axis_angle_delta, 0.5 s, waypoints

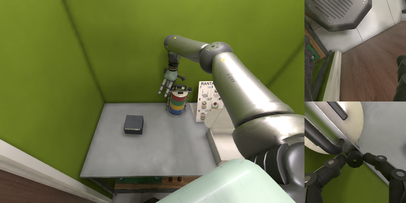R 677 -416 1051, 0 0 -100, -48 87 0, 25, tips 0 -22 145, 23 100 131, 0 20 147, -23 100 132. L 163 196 815, -22 0 -98, -56 82 12, 126, tips 0 76 145, 23 -74 147, 0 -74 147, -23 -74 147. Base. Head -24 46. Camera 128 -34 1597, 63 -28 -72, -41 -91 0

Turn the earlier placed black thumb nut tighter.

right position: 0.0 0.1 -0.1; rotation: 0.03 -0.15 0.99 0.2; gripper: 3.0; thumb: 0.0 -0.2 0.0; index: 0.0 0.2 -0.1; middle: 0.0 0.3 0.0; ring: 0.0 0.2 -0.2
left position: 0.0 0.0 0.0
base: 0.0 0.0 0.0
head: 0.1 0.0
